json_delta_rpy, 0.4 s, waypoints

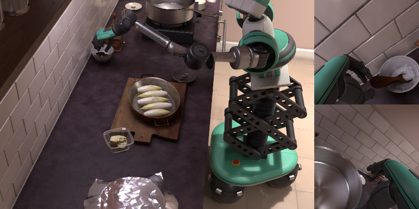R 458 -220 285, 35 -6 -94, 92 -16 35, 96, tips 15 -12 123, 21 106 124, 4 106 125, -13 107 122, -28 104 102. L 797 263 109, 18 -5 -98, -98 3 -18, 19, tips 15 -30 125, 23 -64 126, 6 -64 126, -10 -40 66, -21 -39 60. Camera 314 1981 1176, 10 -78 -62, -99 -15 3

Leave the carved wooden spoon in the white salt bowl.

{"right": {"position": {"x": -0.2, "y": -0.1, "z": 0.0}}, "left": {"position": {"x": 0.7, "y": -13.8, "z": 13.1}, "rotation": {"roll": 20.9, "pitch": -0.7, "yaw": -0.9}, "grip": 0.20, "thumb": {"thumb_x": 0.1, "thumb_y": 0.0, "thumb_z": 0.0}, "index": {"index_x": 0.0, "index_y": 0.1, "index_z": 0.0}, "middle": {"middle_x": 0.0, "middle_y": -0.3, "middle_z": -0.1}, "ring": {"ring_x": -0.1, "ring_y": 0.0, "ring_z": 0.0}, "little": {"little_x": -0.1, "little_y": 0.0, "little_z": -0.3}}}
